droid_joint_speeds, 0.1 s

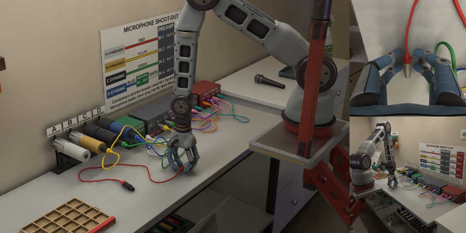R joints -29 51 125 1 4 23, 558 206 19, -1 0 -100, 100 9 -1, 25, tips 19 -21 147, 18 20 147, -18 20 147, -18 -20 147. Torso joints 549. Base. Camera -308 1359 866, 56 -72 -41, -79 -62 0

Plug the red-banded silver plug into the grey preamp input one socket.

[0.00, 0.00, 0.01, 0.01, -0.01, -0.01, 0.79, 0.000, 0.000, 0.000, 0.000, 0.000, 0.000, 0.000, 0.000, 0.000, 0.000, 0.000, 0.000, 0.000, 0.000, 0.000, 0.00]
